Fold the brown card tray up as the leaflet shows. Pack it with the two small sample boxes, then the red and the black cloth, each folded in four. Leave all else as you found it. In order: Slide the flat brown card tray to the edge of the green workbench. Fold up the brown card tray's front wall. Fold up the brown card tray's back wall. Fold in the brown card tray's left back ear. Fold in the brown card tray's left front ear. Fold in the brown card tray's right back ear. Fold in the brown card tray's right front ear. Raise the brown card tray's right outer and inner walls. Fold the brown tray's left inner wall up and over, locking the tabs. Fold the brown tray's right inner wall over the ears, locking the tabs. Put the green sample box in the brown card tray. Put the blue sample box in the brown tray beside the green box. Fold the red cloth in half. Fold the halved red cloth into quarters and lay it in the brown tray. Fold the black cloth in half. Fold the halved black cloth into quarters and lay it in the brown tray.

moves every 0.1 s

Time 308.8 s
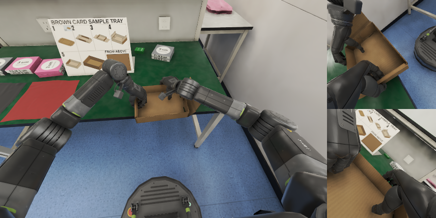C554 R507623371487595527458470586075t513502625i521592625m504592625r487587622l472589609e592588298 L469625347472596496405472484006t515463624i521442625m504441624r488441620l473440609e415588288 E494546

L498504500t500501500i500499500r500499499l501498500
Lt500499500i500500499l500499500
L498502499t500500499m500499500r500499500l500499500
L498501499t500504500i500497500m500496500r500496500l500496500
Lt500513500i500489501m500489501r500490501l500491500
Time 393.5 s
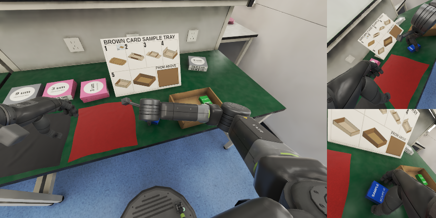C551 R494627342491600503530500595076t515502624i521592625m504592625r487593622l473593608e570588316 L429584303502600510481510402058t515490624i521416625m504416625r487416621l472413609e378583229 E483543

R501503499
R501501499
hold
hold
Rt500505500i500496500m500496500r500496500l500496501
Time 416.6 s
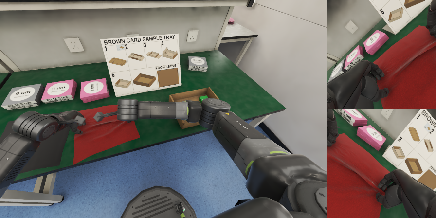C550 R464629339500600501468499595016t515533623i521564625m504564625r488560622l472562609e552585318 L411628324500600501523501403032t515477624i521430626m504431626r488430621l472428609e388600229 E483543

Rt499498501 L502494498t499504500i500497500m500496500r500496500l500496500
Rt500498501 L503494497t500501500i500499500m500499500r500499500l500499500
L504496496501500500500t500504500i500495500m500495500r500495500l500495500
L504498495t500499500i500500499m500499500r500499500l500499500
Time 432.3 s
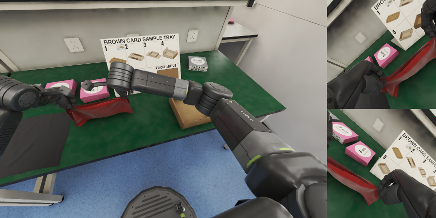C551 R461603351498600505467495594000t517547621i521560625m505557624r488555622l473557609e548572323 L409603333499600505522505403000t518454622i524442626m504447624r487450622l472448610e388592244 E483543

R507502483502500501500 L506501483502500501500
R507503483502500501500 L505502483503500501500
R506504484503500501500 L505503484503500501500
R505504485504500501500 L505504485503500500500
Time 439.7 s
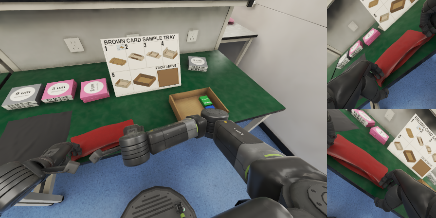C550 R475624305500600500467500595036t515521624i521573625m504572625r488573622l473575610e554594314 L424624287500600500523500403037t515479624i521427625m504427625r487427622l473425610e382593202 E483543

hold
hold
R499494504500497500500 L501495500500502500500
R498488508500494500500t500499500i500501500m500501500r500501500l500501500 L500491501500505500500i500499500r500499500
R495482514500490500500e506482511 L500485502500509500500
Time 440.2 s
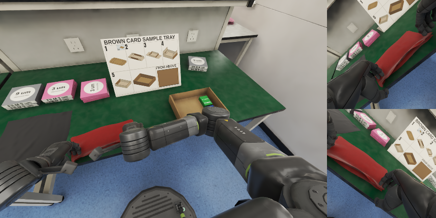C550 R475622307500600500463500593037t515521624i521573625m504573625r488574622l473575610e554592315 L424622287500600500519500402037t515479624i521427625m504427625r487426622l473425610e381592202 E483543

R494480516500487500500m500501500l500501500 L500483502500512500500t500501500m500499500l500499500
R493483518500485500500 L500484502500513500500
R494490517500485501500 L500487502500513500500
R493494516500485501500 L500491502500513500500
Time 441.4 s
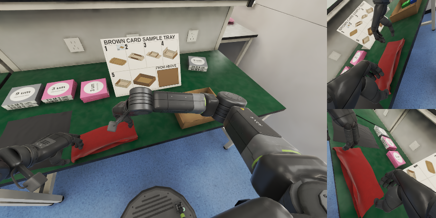C550 R465615325500600500416500554040t515519624i521575625m504574625r488575622l473577610e563580321 L424615290495600503466501406040t515481624i521426625m504425625r487425622l473423610e375580202 E483543

R492497511500485501500m500501500l500501500 L505497502501512501500t500501500r500499500
R492498510500485501500 L505498503501513502500
R492498510500485501500 L505498503501513502500
R492498509500485500500 L506498503501513502500
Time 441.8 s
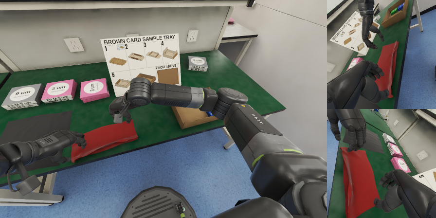C550 R461614329500600500407500536041t515519624i521575625m504575625r488575622l473577610e562576322 L426614291494600505451501413041t515481624i521426625m504425625r487424622l473423610e375580204 E483543

R492498508500485500500t500499500i500501500r500501500 L506498503501513501500i500499500l500499500
R492498506500485500500 L507498503500513502500
R493498505500485501500 L506498504501513502500
R493498504500485501500 L506498504501513502500
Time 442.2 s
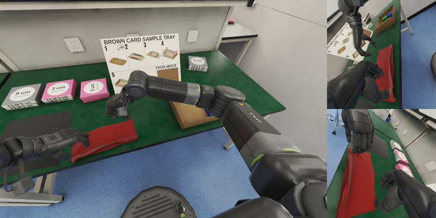C551 R458614332500600500401500516042t515518624i521575625m504575625r488576622l473577610e559575323 L428614293492599507436501423041t515481624i521425625m504425625r487424622l473422610e375581207 E483543

R493499503500485501500m500501500l500501500 L507499504501513501500t500501500m500499500r500499500
R492499501500485500500 L507499505502513501500
R491500500500485500500 L508500506502512501500
R489500498500485500500 L509500508503512501500
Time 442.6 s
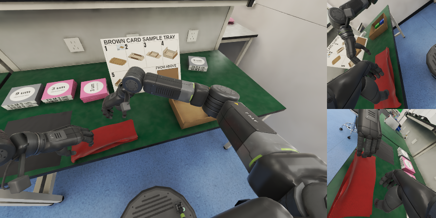C551 R454614332500600500400500495042t515518624i521575625m504576625r488576622l472578610e555574323 L431614295492599511424501435042t514482624i521425625m504424625r487423622l473422610e376584211 E483543

R487500497501485501500t500499500i500501500r500501500 L510501508503513501500t501501500i500499500m500499500l500499500
R484501495500485501500 L512501510503513501500
R483502494500485500500r500501500l500501500 L513502510503513501500
R482503493500485500500 L515502510503512501500
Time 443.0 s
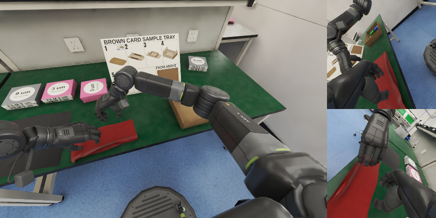C551 R447615331500600500403500475044t515518624i521576625m504576625r487577622l472579610e546575322 L435615299493598516414502450044t515483624i521424625m504423625r487423622l473421610e378588217 E483543

R481503492500486500500 L516504509503512501500
R480506491500488501500 L519507509502509501500
R479510489500492500500e474500493 L520510508501506500500
R482513489501496500500 L519512507
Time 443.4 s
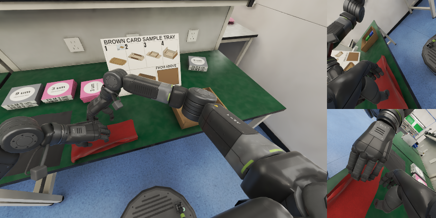C551 R439619327500600499408500461044t515518624i521576625m504576625r487577622l472579610e536575319 L442619303495598519408503460044t515483624i521424625m504423625r487423622l473421610e382592224 E483543

R486512491 L515511505
R492508494 L510507503
hold
hold
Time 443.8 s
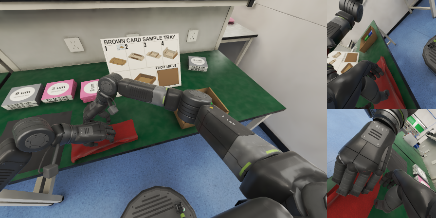C551 R436622325500600500408500461044t515518624i521576625m504576625r487577622l472579610e532576318 L445622304495598519408503460044t515483624i521424625m504423625r487423622l473421610e384595226 E483543

hold
L501499499
R502500497 L501500499
R502501495 L501502500
R503502494 L501503500
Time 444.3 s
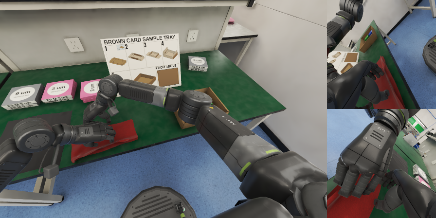C551 R436622324500600500408500461044t515518624i521576625m504576625r487577622l472579610e532577318 L445622304495598519409503460044t515483624i521424625m504423625r487423622l473421610e384595226 E483543

R503502495499499501500 L501503500
R503503495 L501504499
R502503495 L501504499
R502504496 L500505500
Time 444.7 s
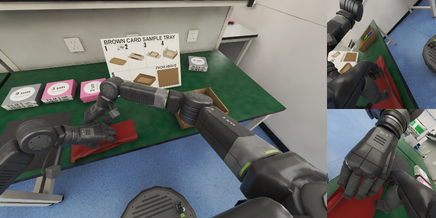C551 R437624322499600499408499460044t515518624i521576625m504576625r487577622l472579610e533578318 L445624304495598519408503460044t515483624i521424625m504423625r487423622l473421610e384596226 E483543

R501505498 L500505500501501501500
R501505499 L501505500
R501505499 L501504499
R501505499 L501503500
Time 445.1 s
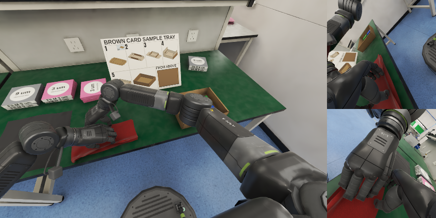C551 R437626322499600499408499460044t515518624i521576625m504576625r487577622l472579610e534579317 L445627305494598519408503461044t515483624i521424625m504423625r487423622l473421610e385596225 E483543

R501505500 L501503500
hold
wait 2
R501499499 L501499499
R501501499 L500501499
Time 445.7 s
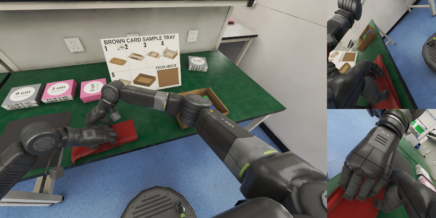C551 R437628322499600499408499460044t515518624i521576625m504576625r487577622l472579610e533580317 L445627305494598520408503461044t515483624i521424625m504423625r487423622l473421610e385597225 E483543

R501502499 L500502500
R502503499 L500503500
R501503499 L501503501
R501504500 L501503500
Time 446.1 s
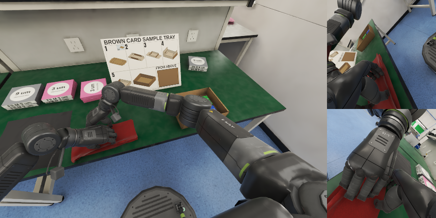C550 R437629322499600499408499460044t515517624i521576625m504576625r487577622l472579610e533581317 L444629305494598520408503461044t515483624i521424625m504423625r487423622l473421610e385597225 E483543

R501504500m500501500 L501504500
Rt501499501 Lt500500501
R502503500
L500503500i500499501
hold
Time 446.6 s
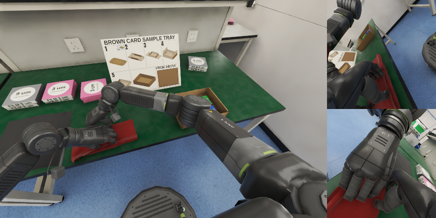C550 R436628323499600500408499460044t515517624i521576625m504577625r487577622l472579610e533581317 L444628305494598520408502461044t515483624i521424625m504423625r487423622l473421610e385597225 E483543

hold
Rt501501500r500497500l500498500 L500503500t500498500i500501500r500502500l500502500
R502503500t501506499i500497500m500499500r500495500l500495500 Lt500494499i500503499m500501500r500506500l500506500
Rt501510499i500495500m500498500r500495500 L501502500t500490498i500505499m500503499
Rt501511498i500495499m500497499l500496500 L501502500m500502500
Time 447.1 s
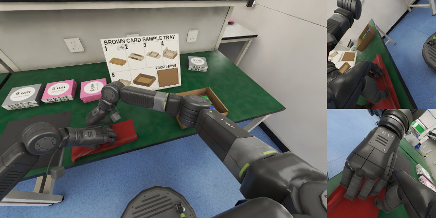C550 R437629323499600500408499460039t515521624i521574625m504576625r488573622l472575610e533580317 L444629305494598520408502461039t515479624i521427625m504424625r487428622l473426610e385597225 E483543

R501502499t501513498i500494499m500495499r500497500l500497500 L501502500t501490499i500505500m500503500r500502500l500502500
R501502499500500500500t500508499m500496500r500497500l500497500 Lt501493499i500505500m500503500r500502500l500502500
Rt500501500i500498500r500497500l500497500 Lt500497500r500503500l500503500
Rt500497501m500499501r500497500l500496500 L500503499m500502500r500503500l500504500
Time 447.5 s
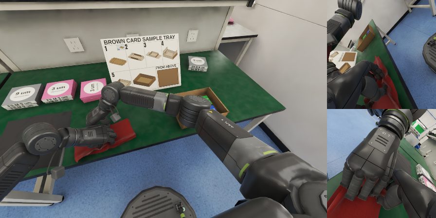C550 R436629322499600500408499460023t516532622i521569624m504571624r488569622l472571610e533581317 L445629305495598520408503461025t516470622i521431625m504428625r487431622l473429610e385597225 E483543

R502503500t500496501i500500501m500499501r500497500 Lt500503501i500501500r500503500
Rt500496502 Lt500503501
Rr500498500l500499500 Lt500503501r500502500l500501500
Rr500498500l500498500 Lt500504501
Rm500499500 Li500500501
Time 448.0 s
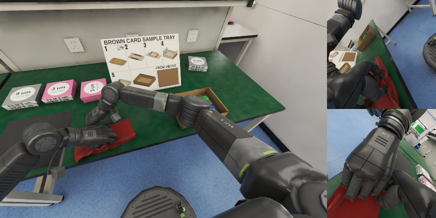C550 R436629323499600500408499460024t516530624i521568625m504570625r488565622l472567610e533581317 L445629306495598520408503461026t515471623i521431625m504429625r487435622l473432610e385597225 E483543

Rt499495500i500501500m499500500r500502500l500501500 Lt500505501i500499501r500498500l500498500
R502503500t499493501i500503500m500502500r500506500l500506500 L499504499t500506501i500497501m500499501r500494500l500495500
Rt499491501i500504500r500508500l500508500 Lt500506501r500493500l500493500
Rt500492501 L500503500t500506501i501496500m500499500
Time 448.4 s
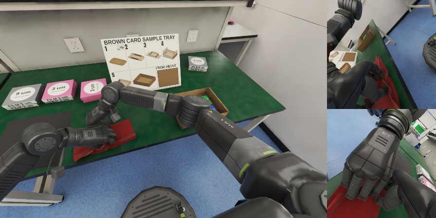C550 R436629323499600500408499460029t515527624i521571625m504571625r488571622l472573610e533581317 L444629306495598520408503461030t515474624i520431625m504428626r487429622l473426610e385597225 E483543

Rt500492501i500503501m500502501 L500503500t500506501i501496500
Rt500492501 Lt500507501r500499500
Rt500493501 Lt500507501i500497501
Rt500499500i500499500r500497500l500497500 Lt500502500r500502500l500502500
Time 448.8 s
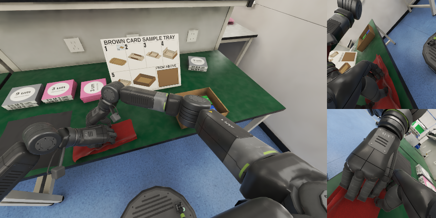C550 R436628323499600500408499460036t515521624i521572626m504572625r488573622l472575610e532581317 L444628306495598520408503461033t515477624i521428625m504428625r487427622l473425610e385597225 E483543

Rt501506499i500497499m500499499r500493500l500494500 Lt501496500i500501500m500501500r500505500l500505500
Rt501511498i500494498m500497499r500494500 Lt501490498i500504499m500502499
Rt501513498i500493499 Lt501488498i500505499m500503499
Rt501514497i500493499m500497500 Lt502487497i500506499m500503499l500502500
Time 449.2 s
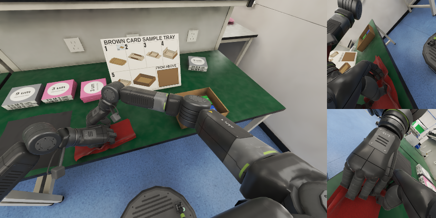C550 R436629322499600500408499460020t516532622i521566624m504569624r488567622l472569610e533581317 L444629306495598520408503461021t516467622i521431624m504430624r487432622l473430610e385597225 E483543

Rt501513497i500493499m500496500r500499500l501498500 Lt501491498i500506500m500503500r500502500
Rm500496500r500497500l501497500 Lt501490497i500507499m500504500l500502500
R502503500t500503500m500497500r500496500l500496500 Lt500494498m500504500r500503500l500503499
Rt499497502i500499501r500496500l500496500 L500503499t500499500r500503500l500503499
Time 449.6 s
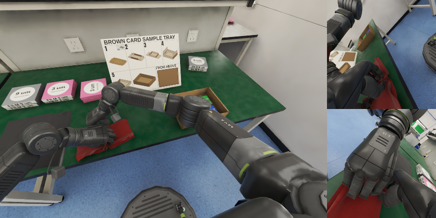C550 R436629322499600499408499460005t516542620i521560623m504564623r488563622l472565610e533581317 L444629306495598520408503461006t517457620i521438623m504435624r487435622l473433609e385597225 E483543

Rt499494502i500501501m500500501r500497500 Lt499505502i500499501r500503500l500503500
R502503500t499493502i500502501r500498500l500497500 L500503499t499507503m500500501l500502500
Rr500498500 Lt499507503i500497502m500499501r500502500
R502504500t500495502 Lt500505502l500501500
Ri500503501m500501501 Lr500502500l500502500
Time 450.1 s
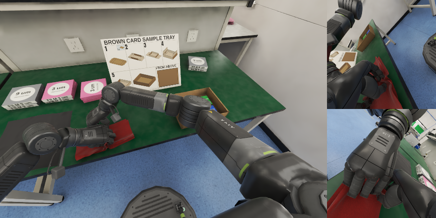C550 R436629323499600499408499460011t515536622i521561624m504564624r488560622l472562610e533581317 L444629306495598520408503461013t515464623i520438624m504434625r487438622l473436609e385597225 E483543

Rt500495502 Lt500503501m500501500
Lt500503501
R502504500
Rr500499500 Lr500501500
Rt500495501
Lt500504501
Ri500502501 Ll500501500
Rl500499500
Rt500495501r500501500l500500499 Lr500499500l500499500
R502503500r500503500l500503500 L500503499t500504501r500497500l500497500
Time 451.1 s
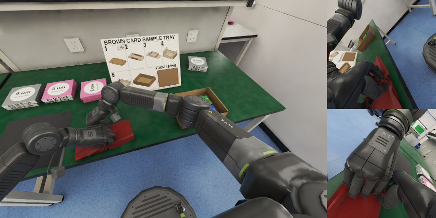C550 R436629323499600500408499460014t515534623i521561625m504564624r488559622l472561609e533581317 L444629306495598520408503461013t515465623i520438624m504435625r487440622l473437609e385597225 E483543

Rm500500501r500505500l500505500 Lt500505501r500496500l500496500
Rm500501501r500503500l500503500 Lt500504501r500498500l500498500
Rt500499501i500501501r500499500l500498500 Lt500501501r500502500l500502500
Rt500506499i500498500m500499500r500496500l500496500 Lt501495499i501500500m500501500r500503500l500503500
